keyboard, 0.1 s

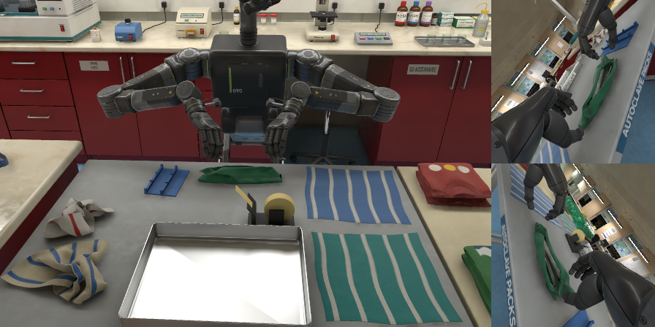R -113 649 1164, -1 91 -42, 64 -31 -70, 34, tips 15 22 125, 21 72 126, 4 72 125, -13 72 122, -28 74 109. L 95 652 1173, -3 90 -44, 60 36 71, 35, tips 15 -22 124, 21 -72 125, 4 -72 125, -13 -72 122, -28 -74 109. Base. Camera 1520, 0 51 86, 100 0 0

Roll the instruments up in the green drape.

R> r3 w3 e2 l1 thumb 0 -1 0 little 0 1 0 L> d3 r4 w2 i1 q1 j1
